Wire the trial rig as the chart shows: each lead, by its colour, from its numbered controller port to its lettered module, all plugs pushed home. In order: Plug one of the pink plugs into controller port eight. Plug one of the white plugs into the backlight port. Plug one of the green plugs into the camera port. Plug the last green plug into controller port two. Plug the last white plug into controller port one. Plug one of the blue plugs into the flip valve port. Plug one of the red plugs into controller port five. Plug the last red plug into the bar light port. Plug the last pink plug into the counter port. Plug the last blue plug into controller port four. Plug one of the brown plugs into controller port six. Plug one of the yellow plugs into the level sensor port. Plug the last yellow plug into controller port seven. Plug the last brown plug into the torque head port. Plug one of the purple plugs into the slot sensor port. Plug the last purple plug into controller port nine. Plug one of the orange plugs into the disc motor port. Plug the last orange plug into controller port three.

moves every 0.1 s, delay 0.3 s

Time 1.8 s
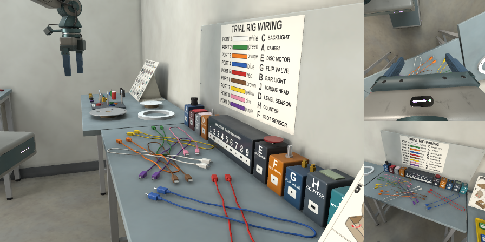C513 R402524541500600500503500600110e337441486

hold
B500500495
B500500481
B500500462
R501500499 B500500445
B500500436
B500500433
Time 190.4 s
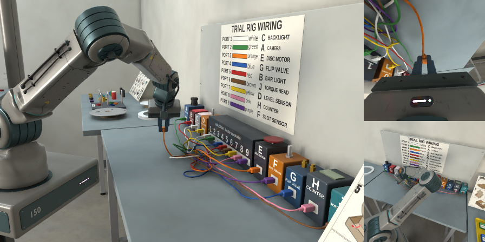C513 R486575532496587550400500493012e456490428

R531501494499531500500
R530500494499531500500
R530500493500531500500
R530500493500531499500e486488543
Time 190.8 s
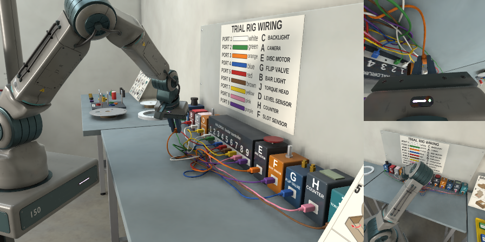C513 R499576530518586547407499538012e448478439

R529501493500530499500e489493543
R528506494500528500500
R526511495499525500500
R523516497499519500500
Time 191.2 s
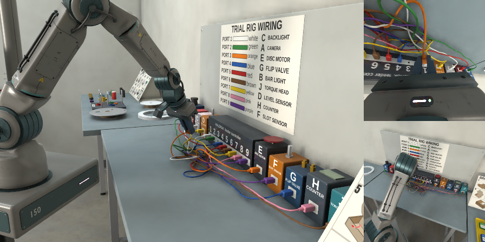C513 R511576527537587534433499574012e441471457

R518519499499513500500
R513518499499507500500
R509513501
R505506501
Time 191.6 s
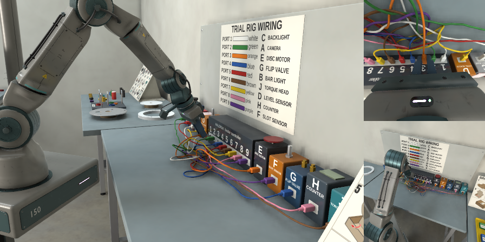C513 R522580525546587519463499593012e441472472

R503502501
hold
hold
hold
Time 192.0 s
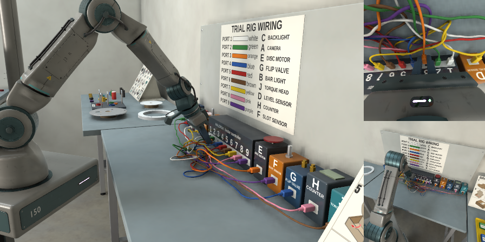C513 R526585526547587515468500595012e444476477

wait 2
R504500502
R507500504501501500500
R508501504
R506501502
R505501501
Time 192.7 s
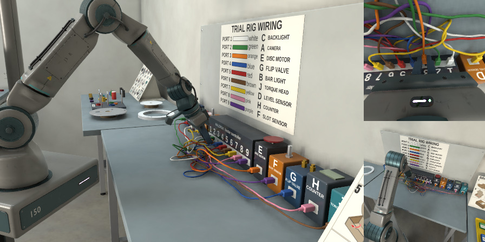C513 R527585526547587516468500595012e445477478

R505501501
R508501502
R510500503
R512500504
